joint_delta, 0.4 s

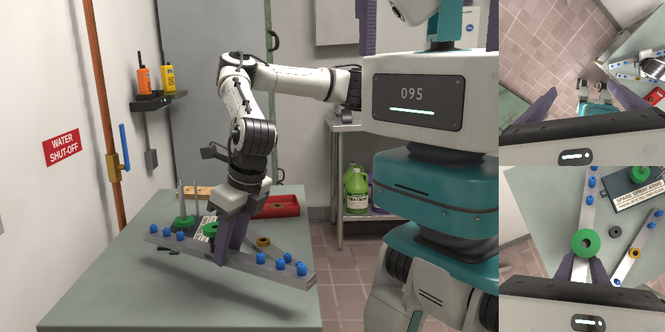R joints 104 21 -113 97 88 -86 -40, 486 -148 74, 14 -30 -94, -91 -41 -1, 35. L joints 155 31 -119 79 141 -111 60, 382 206 455, 0 -1 -100, 29 -96 0, 128. Torso joints 364. Base. Camera 787 524 459, -46 -85 -27, -87 49 -6

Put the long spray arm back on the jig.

R591533546460618401537466 L501500500499500499500500 T499 B500500500
